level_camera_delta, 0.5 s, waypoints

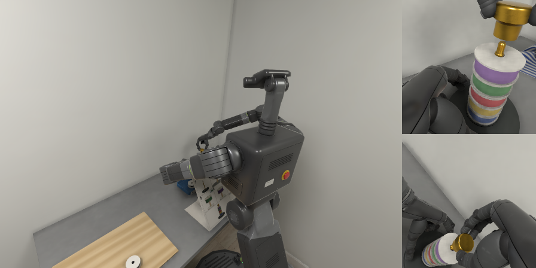R 47 649 1165, 0 100 1, -91 0 42, 23, tips 15 27 124, 24 65 126, 6 65 125, -11 43 56, -22 42 51. L 26 800 1155, 59 74 33, 41 7 -91, 90, tips 17 6 124, 23 -99 126, 7 -98 125, -10 -40 66, -22 -39 59. Base. Camera 828, 2 41 91, 100 -6 0

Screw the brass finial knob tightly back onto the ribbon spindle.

R500516499501500500485t503516496i498491498m500493498r500500500l500500500 L500503499500500501497t494496499i500500500m500500500r500500500l501499499 B500500500
